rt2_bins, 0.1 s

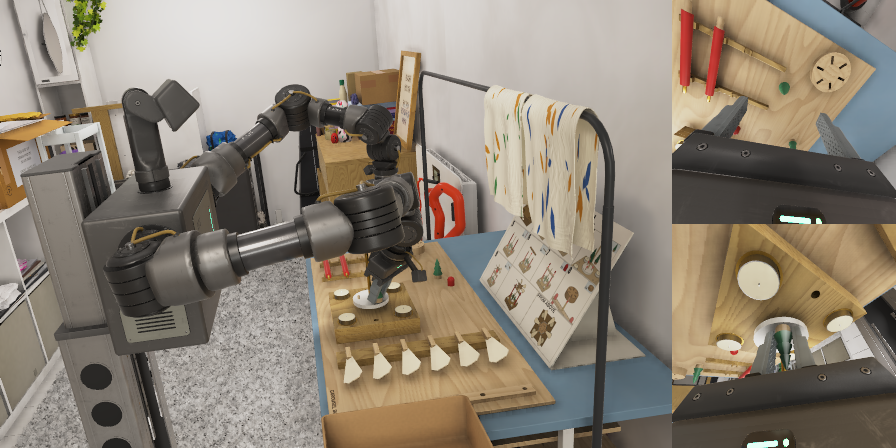R 482 43 823, -31 32 -89, -70 -71 -1, 23. L 575 384 881, 0 0 -100, 98 22 0, 96. Base. Camera 349 -1137 1407, 5 95 -32, 99 -8 -11

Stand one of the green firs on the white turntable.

0 128 128 129 128 128 128 170 128 128 124 143 128 121 71 128 128 128
